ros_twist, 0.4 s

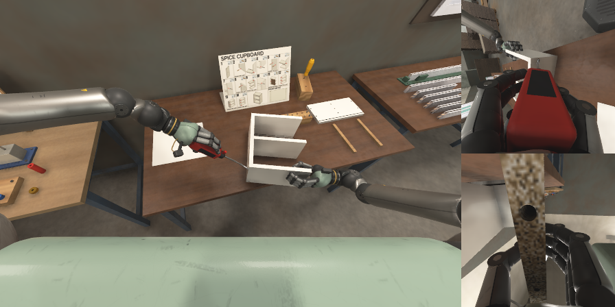R 425 -248 114, 12 99 0, -99 12 -2, 9, tips 0 -14 144, 23 14 146, 0 13 146, -23 13 146. L 465 65 233, -9 -76 -64, 6 64 -77, 35, tips 0 26 144, 23 -26 146, 0 -27 146, -23 12 137. Base. Head 0 57. Camera 123 1 736, 54 0 -84, 0 -100 0

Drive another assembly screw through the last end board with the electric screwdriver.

right_twist: {linear: {x: 0.000, y: 0.000, z: 0.000}, angular: {x: 0.00, y: 0.00, z: 0.00}}
right_gripper: {position: 0.000}
right_thumb: {thumb_x: 0.000, thumb_y: 0.000, thumb_z: 0.000}
right_index: {index_x: 0.000, index_y: 0.000, index_z: 0.000}
right_middle: {middle_x: 0.000, middle_y: 0.000, middle_z: 0.000}
right_ring: {ring_x: 0.000, ring_y: 0.000, ring_z: 0.000}
left_twist: {linear: {x: 0.003, y: 0.044, z: -0.071}, angular: {x: -0.44, y: 0.04, z: 0.00}}
left_gripper: {position: 0.021}
left_thumb: {thumb_x: 0.000, thumb_y: 0.000, thumb_z: 0.000}
left_index: {index_x: 0.000, index_y: 0.000, index_z: 0.000}
left_middle: {middle_x: 0.000, middle_y: 0.000, middle_z: 0.000}
left_ring: {ring_x: 0.000, ring_y: 0.000, ring_z: 0.000}
cmd_vel: {linear: {x: 0.000, y: 0.000}, angular: {z: 0.000}}
head: {pan: 0.00, tilt: 0.00}
